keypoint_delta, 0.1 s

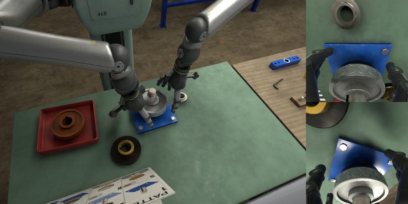R -37 639 428, 14 98 15, -71 0 70, 126, tips 0 -72 145, 23 60 147, 0 77 145, -23 84 141. L 91 638 515, -19 98 -5, 27 0 -96, 123, tips 0 67 146, 23 -53 147, 0 -74 146, -23 -81 143. Base. Camera 716, 3 80 61, 100 -4 0

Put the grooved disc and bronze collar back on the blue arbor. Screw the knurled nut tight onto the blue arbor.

R497501459509504540447504447t500488495i500519496m500512492r500513491 L515502514521502501511501508t500505499i500486500m500497499r500498499 B500500500
